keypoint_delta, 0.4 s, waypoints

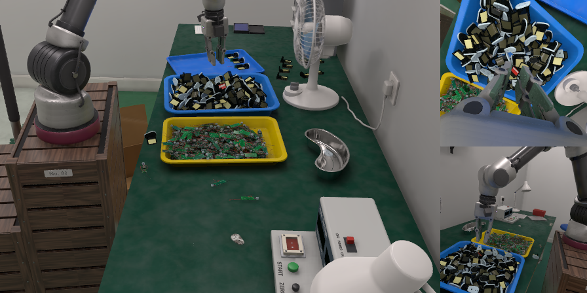R -2 654 1653, 5 100 4, 93 -6 35, 18. Camera 1587, 1 52 85, 100 -2 0

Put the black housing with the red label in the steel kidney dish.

R438542488574492544574469516
